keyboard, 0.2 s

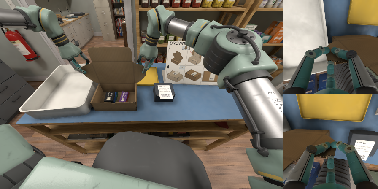R 12 308 480, -21 98 3, 85 20 -49, 4, tips 0 -9 148, 9 5 147, -10 6 148. L -329 308 475, 21 98 5, 83 -20 52, 6, tips 0 11 147, 10 -6 147, -9 -6 147. Base. Head 11 47. Camera 491, 0 73 68, 100 0 0

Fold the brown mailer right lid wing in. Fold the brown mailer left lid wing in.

R> a1 s8 e8 x4 thumb 0 -1 -1 index 0 -1 -2 middle 0 0 -1 L> d1 s7 q8 x2 thumb 0 4 0 index -2 1 0 middle -3 -2 0
